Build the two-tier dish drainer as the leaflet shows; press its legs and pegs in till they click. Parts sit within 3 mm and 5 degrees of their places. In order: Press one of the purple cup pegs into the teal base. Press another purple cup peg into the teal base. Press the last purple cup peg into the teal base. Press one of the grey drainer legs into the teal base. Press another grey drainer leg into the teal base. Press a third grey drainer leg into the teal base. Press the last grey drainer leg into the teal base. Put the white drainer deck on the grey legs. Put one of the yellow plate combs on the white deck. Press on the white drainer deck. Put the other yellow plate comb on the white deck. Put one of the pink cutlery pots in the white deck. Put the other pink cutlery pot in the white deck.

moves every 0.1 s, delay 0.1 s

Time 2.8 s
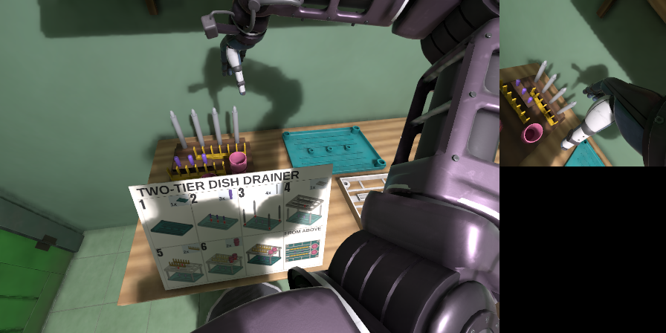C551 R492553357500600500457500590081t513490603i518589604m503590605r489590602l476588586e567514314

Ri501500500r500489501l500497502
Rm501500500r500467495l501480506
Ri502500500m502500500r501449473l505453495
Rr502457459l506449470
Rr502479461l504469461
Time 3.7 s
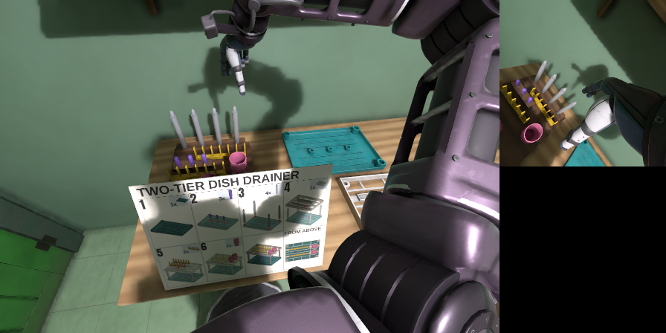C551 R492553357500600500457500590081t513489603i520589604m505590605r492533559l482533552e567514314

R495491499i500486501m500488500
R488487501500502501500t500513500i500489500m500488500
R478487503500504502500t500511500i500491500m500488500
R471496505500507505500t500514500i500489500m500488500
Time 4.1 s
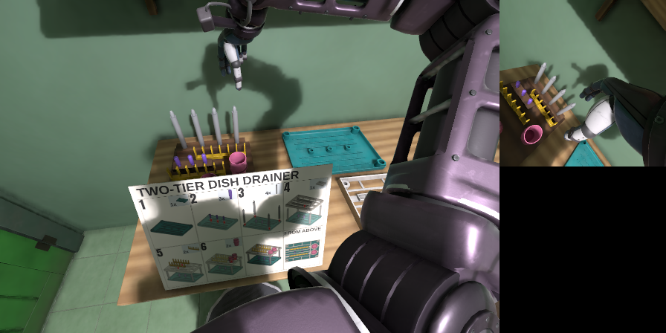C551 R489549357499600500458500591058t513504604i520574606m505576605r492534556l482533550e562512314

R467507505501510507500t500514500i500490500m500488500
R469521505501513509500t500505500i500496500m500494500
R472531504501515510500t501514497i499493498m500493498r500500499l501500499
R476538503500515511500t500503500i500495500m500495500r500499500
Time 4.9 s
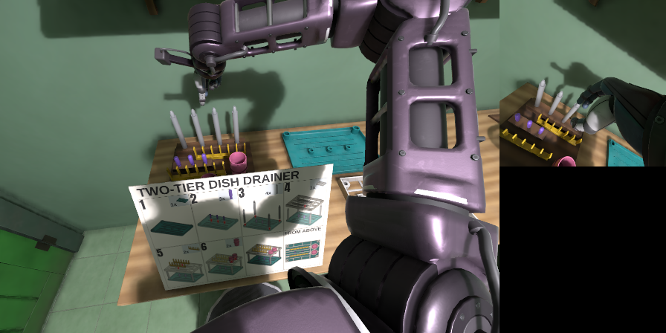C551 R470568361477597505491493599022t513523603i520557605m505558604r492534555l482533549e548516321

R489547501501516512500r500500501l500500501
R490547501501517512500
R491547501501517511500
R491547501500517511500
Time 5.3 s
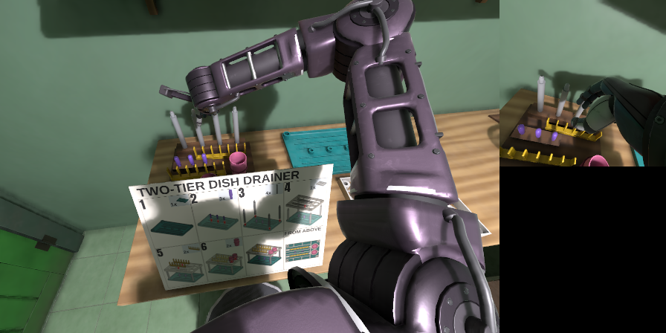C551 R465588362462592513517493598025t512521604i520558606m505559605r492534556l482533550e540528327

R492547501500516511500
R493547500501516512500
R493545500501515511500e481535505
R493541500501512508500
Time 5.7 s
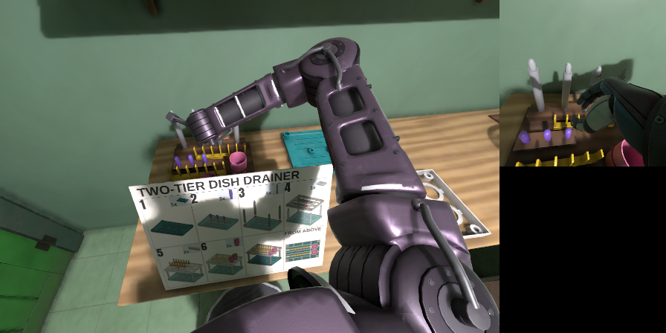C551 R462604363454586521536497593025t512520604i520558606m505559605r492534556l482533550e535539330

R494535500501508505500
R496527500500505503500
R497518499
R498509499
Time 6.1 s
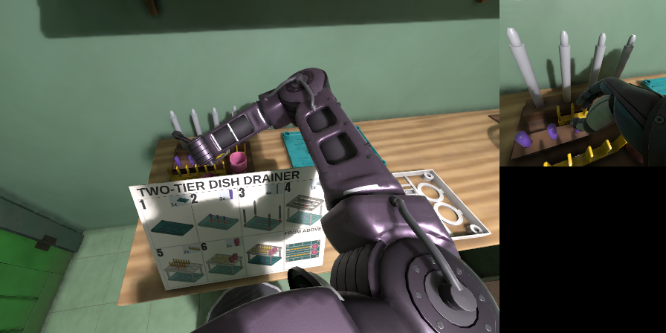C551 R460618364450582527548500588025t512520604i520558606m505559605r492534556l482533550e529550331

hold
R500500499
hold
hold
hold
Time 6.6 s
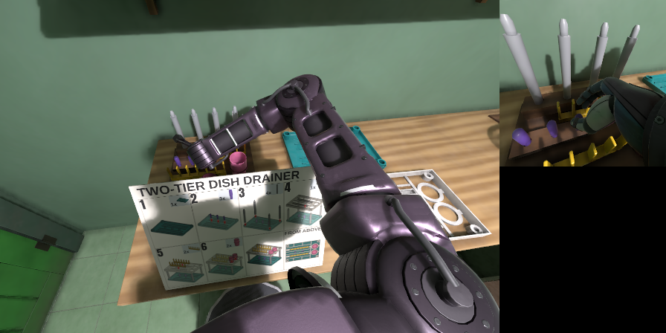C551 R459621364450582527548500588025t512520604i520558606m505559605r492534556l482533550e528552331

hold
R499498498
hold
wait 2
R500503499
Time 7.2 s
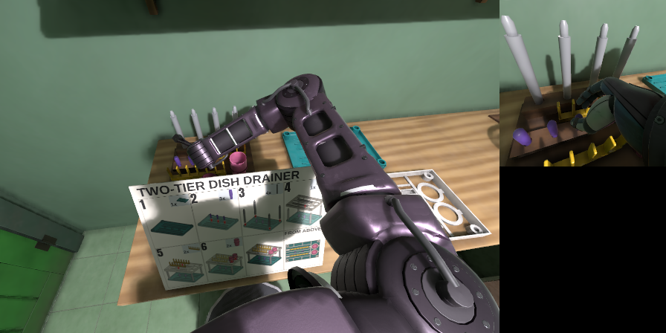C551 R459621364450582527548500588025t512520604i520558606m505559605r492534556l482533550e528552331

R500508498
R500514498501500500500
R500516498
R500513499
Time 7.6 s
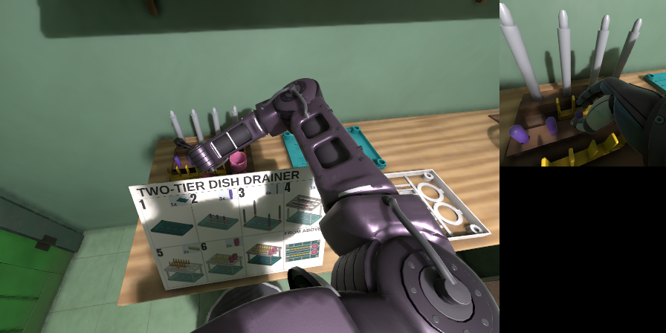C551 R459625364450582528548500588025t512520604i520558606m505559605r492534556l482533550e527555331

R499508499t500506500i500493500m500495500
R499504498
R499503498i500492499m500495500
Rt500505500i500492499m500494500
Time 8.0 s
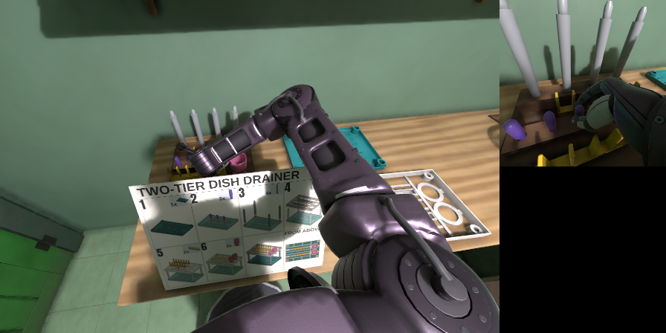C551 R459628364450582528548500588014t512526604i520551606m505554605r492534556l482533550e526557330

Rm500495500
Rt500499500i500500499m500494500
Rt501505499i499498499m500498499
Rt501513496i499495498m500496497r500500498l500500498
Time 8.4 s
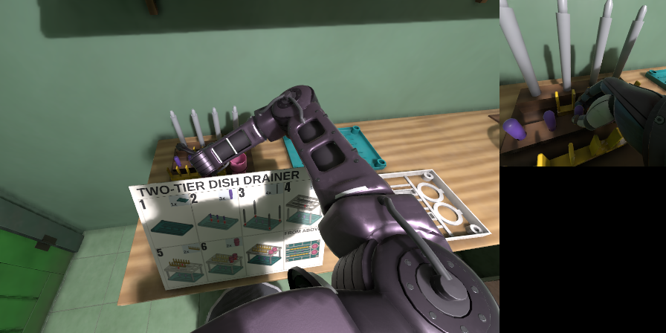C551 R459628364450582528548500588012t512525605i520549605m505550606r492534556l482533550e526557330

Rt502519494i499492498m500495497
Rt501514495i499493498r500500497l501500498
R500496499t501513496l501500498
R500490499i498492497r500500498
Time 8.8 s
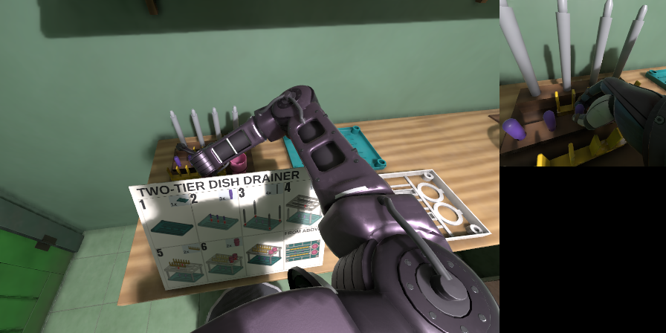C551 R459628364450582528548500588009t513528604i520549606m506551605r492534553l483533548e526557330

R502481499r500500498l500500498
R505473499
R516467500500501500500r500500498l500500498
R530465501500503500500e530472500
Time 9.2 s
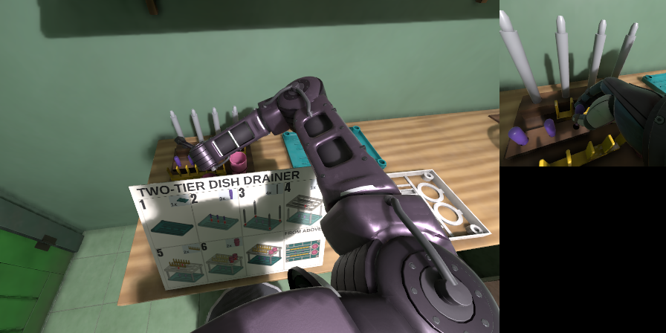C551 R461620364450582528548500588009t513528604i520548605m506551605r492534551l482533546e529553331

R543467502500506500500t501514496m499493497r500500498l500501498e539474499
R551472502500509500500t501516494m499492496r500501498e545478496
R556478504500510500500t502517494i498491497
R558488505500511499500t502518493m500492496r500501499l500501499
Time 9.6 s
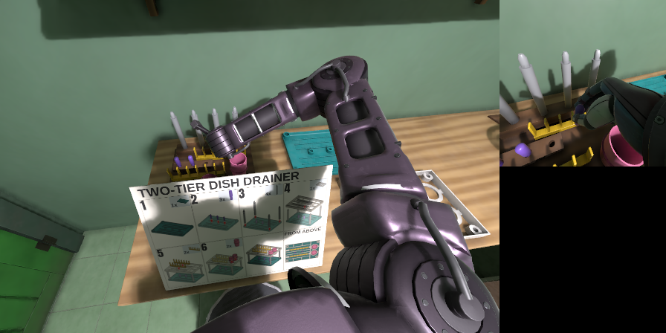C551 R478609365452581532555500583009t512528604i520548605m505550605r492534549l482534544e542544331

R560493508500512499500i498490496r499501499
R559501510500512500500
R559505512500512500500
R559507512500512500500e539505484
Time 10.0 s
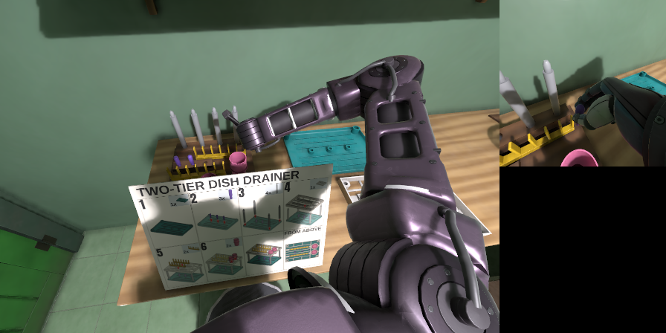C551 R504607370458582540569500572009t512528604i520548605m505550605r491535548l482535543e565543325

R559504511500512499500r500501499e537503482
R558501510500512499500e536503480
R559497509500512500500e536505477
R560495508500513500500
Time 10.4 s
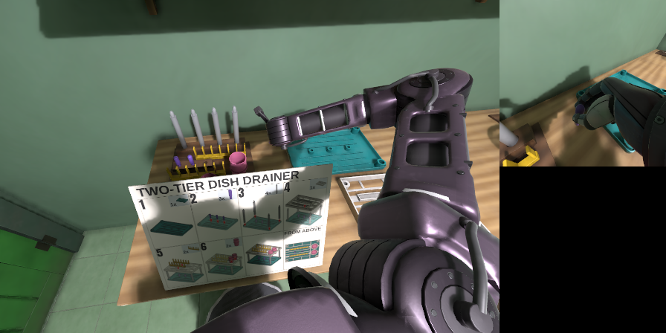C551 R524608374464582545578500562009t512528604i520548605m505550605r491536547l482535543e576544320

R560494507500512500500
R559495507500512500500
R560497507500512500500
R559500507500512499500
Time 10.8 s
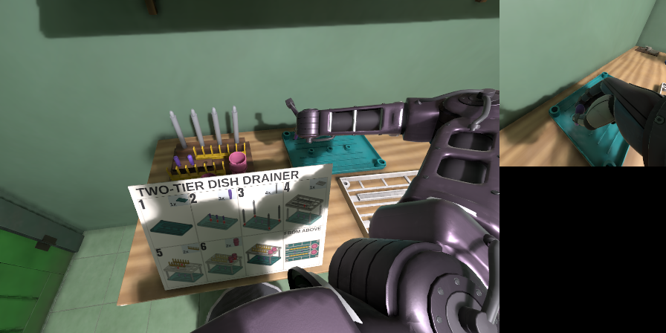C551 R551606378472582551588501547009t512528604i520548605m505550605r491536547l482535543e592548307

R560504507500512499500
R558508507501512499500
R558512507501512500500
R557515507500512500500
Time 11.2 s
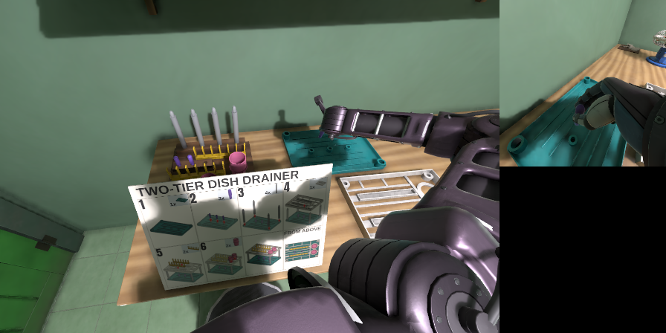C551 R574609381481582554595500532009t512528604i520548605m505550605r491536547l482535543e598552299

R556518507500511500500
R553520506500510499500
R547520505500507499500
R538518504500504499500
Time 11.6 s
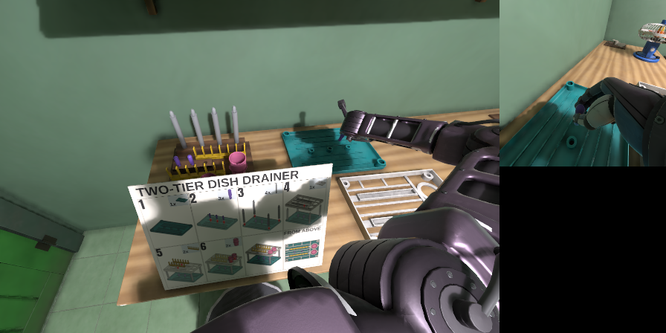C551 R596617384488582556598500520008t512528604i520548605m505550605r491536547l482535543e599554297

R528516503501502500500
R517512502
R510508501e498505502
R503504500
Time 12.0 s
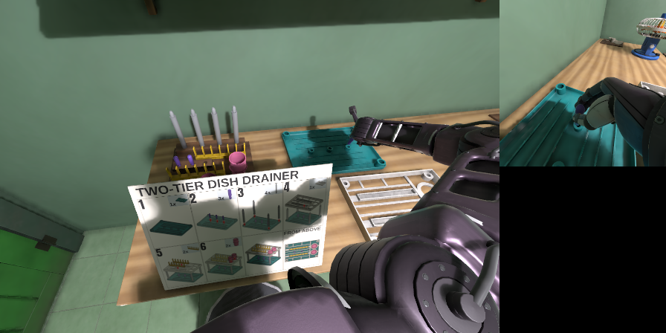C551 R604622385489582557598500518008t512528604i520548605m505550605r491536547l482535543e599555298

R500502499
R499501499
hold
Rt501517494
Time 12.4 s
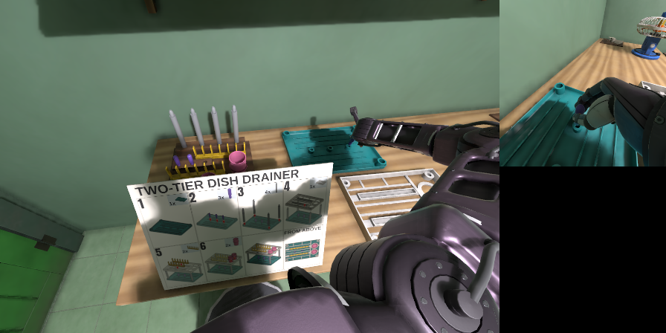C551 R605622385489582557598500518008t512528604i520548605m505550605r491536547l482535543e599555298

hold
hold
R498500500497500499500
R498502502494500497500
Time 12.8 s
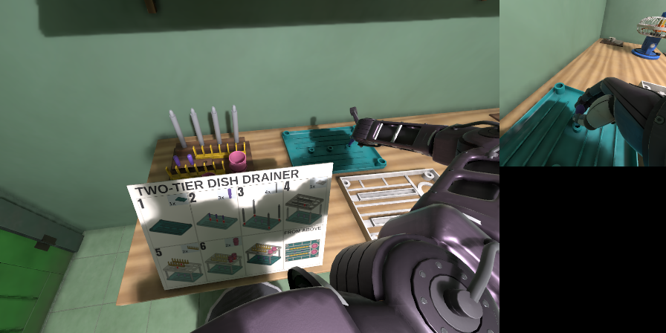C551 R605623385490582556598500518009t512528604i520548605m505550605r491536547l482535543e598555299

R498504502493500496500
R498506501495500497500
R499506500e496504503
R499505499e498505501
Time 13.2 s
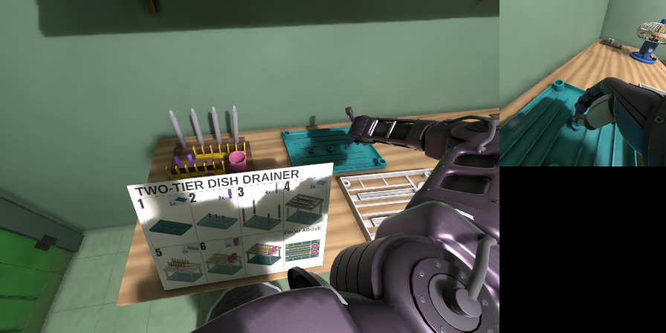C551 R604625386493586550598498518009t512528604i520548605m505550605r491536547l482535543e596555302

R500505499e499504500
R499505499
R499506499
R499506499
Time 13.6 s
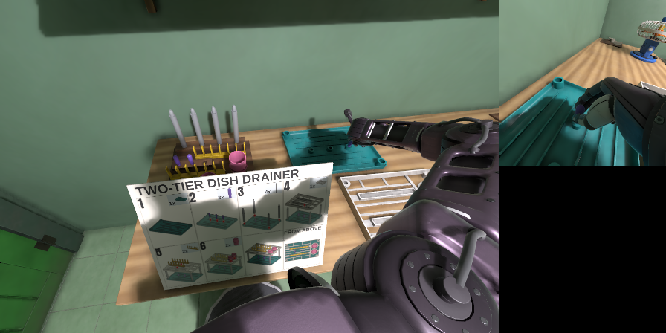C551 R604627386493586550598498518009t512528604i520548605m505550605r491536547l482535543e596556302

R499505499
R499506499
R499507500
R499508500
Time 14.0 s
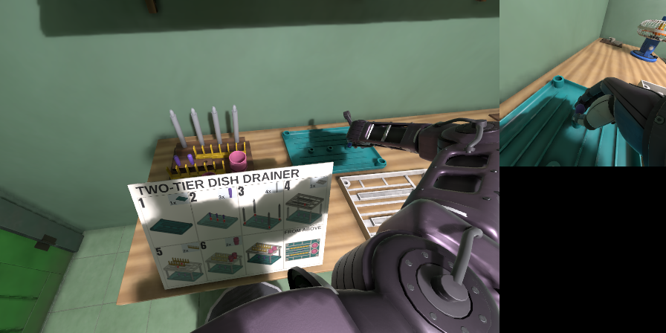C551 R605628386493586551598498518008t513528604i520548605m505550605r491536547l482535543e595556304

R500509500
R500500501500500500500
R500500500499500500500
R499501501
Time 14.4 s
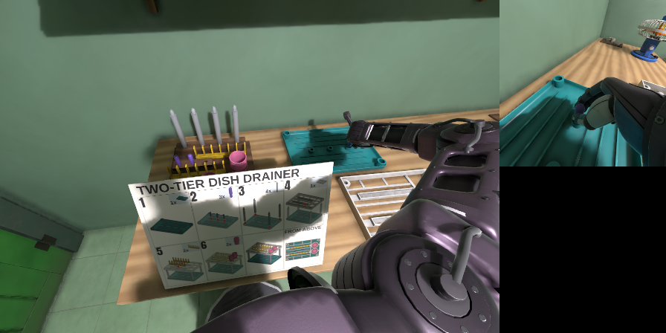C551 R605628386493586551598498518008t513528604i520548605m505550605r491536547l482535543e595556304

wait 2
R499501500
hold
R499499500
R499497499
hold
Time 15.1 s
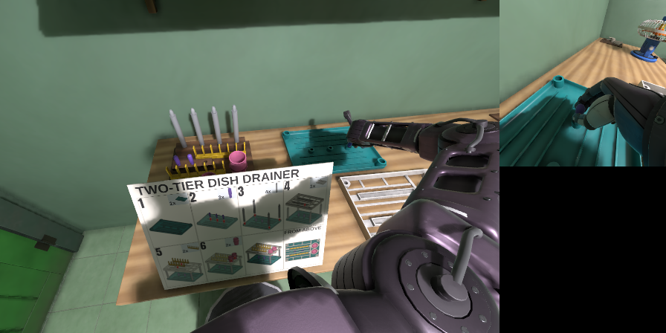C551 R605628386493586550598498518008t513528604i520548605m505550605r491536547l482535543e595556303

hold
Rt500513496i499493498m500494498
Rt500504499i500498499m500498499
Rt500499500i500501500m500501500
Rt500497500i500503500m500503500
Rt500496500i500504500m500504500
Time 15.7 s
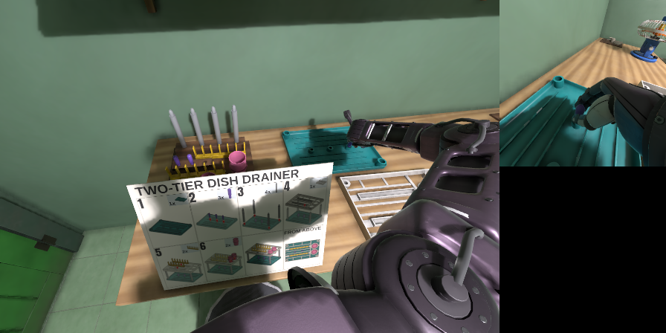C551 R604628386493586550598498518012t512526604i520550606m505552605r491536547l482535543e595556302

hold
R499499499i500504500m500501500r500500501l500500501
Rm500501500r500500503
R499498500t500496500i500506500m500504500r500499503l500498504
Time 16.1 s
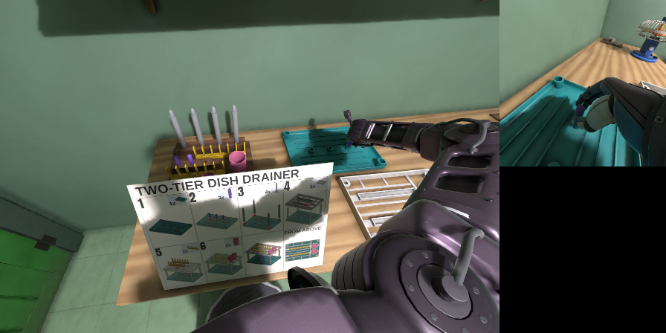C551 R604627386493586550598498518019t512523604i520555605m506555605r491536548l482535544e596556302

R499493499r500498505l500499503
R498487499r500499503l501498503
R495479498m500502500r500501503l501499503
R489474498500499500500t501498500i500501500m500502500r500500502
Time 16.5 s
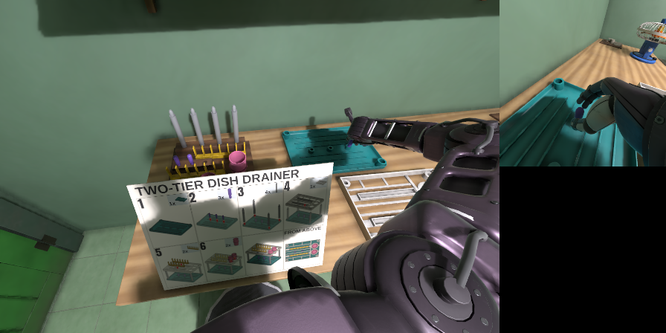C551 R604623386493586550598498518027t512520604i520559605m506559605r491534553l482533548e597555300

R475473496499497499500i500501500
R462475494499494497500r500500501l500500501
R451479493498489495500r500500501
R446483492497485494500
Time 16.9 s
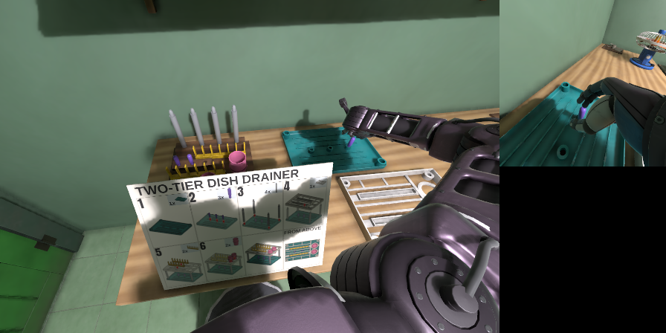C551 R591613384492587548596495526030t513518604i520560605m506561605r492534555l482532549e599554298

R446486493496482493500
R447489493496481492500
R448491493496481492500
R448493492496481492500e491495513
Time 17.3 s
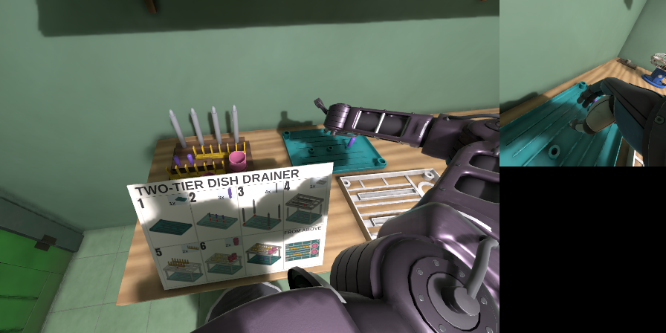C551 R573609381490590543588488546030t513518604i520560605m506561605r492534555l482532550e597553300

R447493492496481492500e488494515
R447493493496480492500
R447495493496481492500
R448495493496481492500
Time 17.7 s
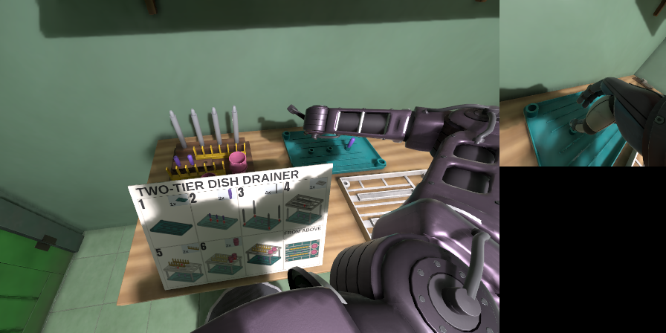C551 R551607378491594534569481570030t513518604i520560605m506561605r492534555l482532550e591552308

R448497493496481492500e477491520
R447497493496481492500
R447498492496481492500
R447499491496481492500
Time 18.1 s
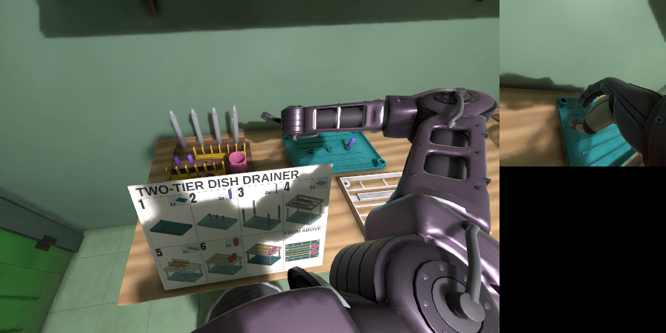C551 R530606375494596527547479586030t513518604i520560605m506561605r492534555l482532550e581549316

R448498490496481492500
R448496489496481493500e470490517
R449496489496481493500e466487516
R448497489496480492500e463483515
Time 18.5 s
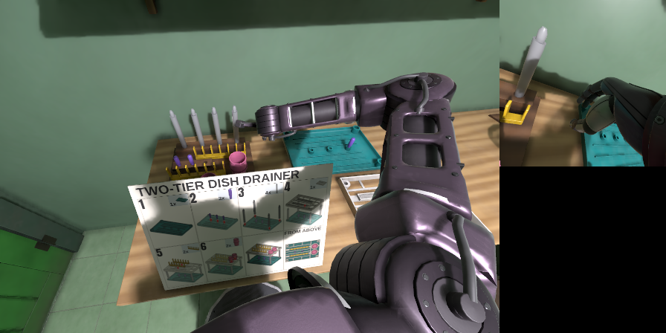C551 R513606371497598521524480595030t513518604i520560605m506561605r492534555l482532550e572546322

R448497490496481492500e459484514
R447498490496481492500e459486512
R447499490496481492500
R448501490496481492500
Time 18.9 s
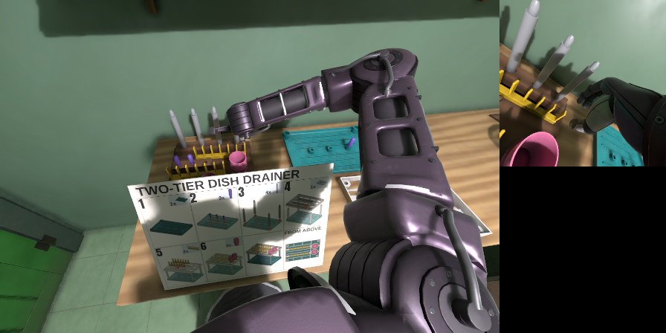C551 R493605368504599516497484599030t513518604i520560605m506561605r492534555l482532550e557540327

R448502491496481492500
R447505492496481492500
R446507493496481493500
R446510493496481493500
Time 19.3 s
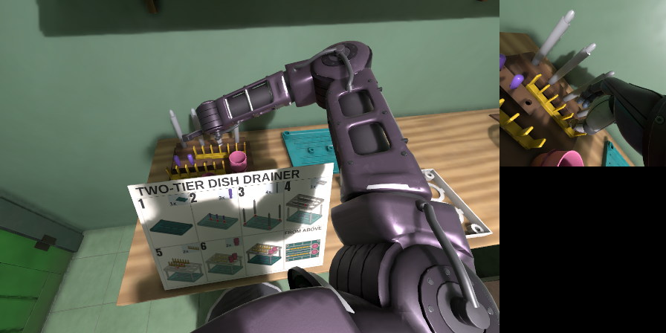C551 R473606365511599512470492595030t513518604i520560605m506561605r492534555l482532550e540538330

R446513494497483494500
R448517494498486495500
R457520495499491497500
R469521496499495498500
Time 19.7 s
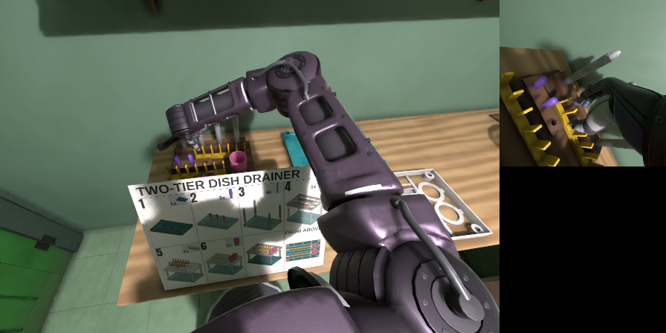C551 R453612363517598511450499587030t513518604i520560605m506561605r492534555l482532550e522542329

R482518498
R491514499
R498508499
hold
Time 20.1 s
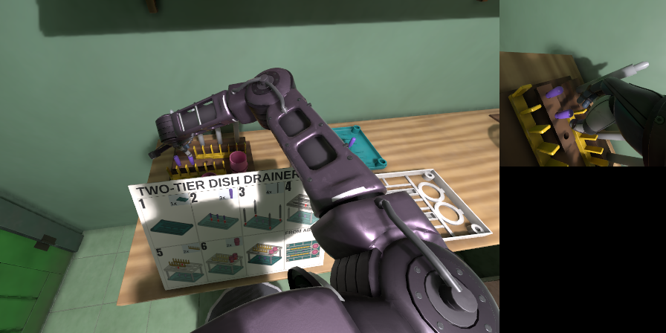C551 R446619362518598511448500586030t513518604i520560605m506561605r492534555l482532550e513548327

hold
hold
R499503499
R499509500
R500515500
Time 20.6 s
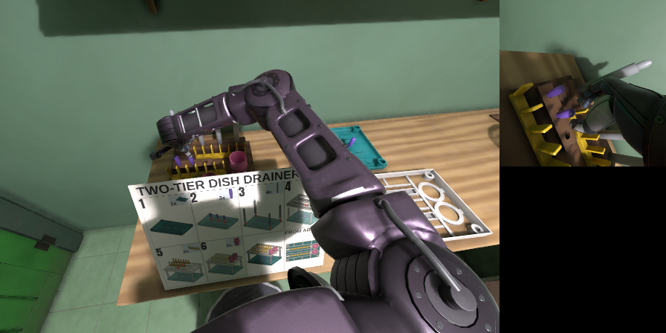C551 R446620362518598511448500586030t513518604i520560605m506561605r492534555l482532550e512550327

R500518500t500505500i500494500m500495500
R500516499
R500511499t500505500i500494500m500495500
R500505499t500504500i500494500m500495500
